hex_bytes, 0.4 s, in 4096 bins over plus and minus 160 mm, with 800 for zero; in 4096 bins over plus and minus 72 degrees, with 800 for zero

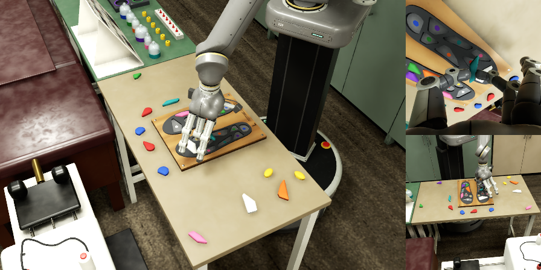R 4 924 901, -6 100 -4, -44 -6 -90, 8, tips 0 -17 158, 30 106 170, 0 14 161, -30 106 171. Base. Camera 986, 0 72 69, 100 1 0

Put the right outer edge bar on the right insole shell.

5AE43F7DC7E480C530FFF800800800800800800800800800800800800800800800
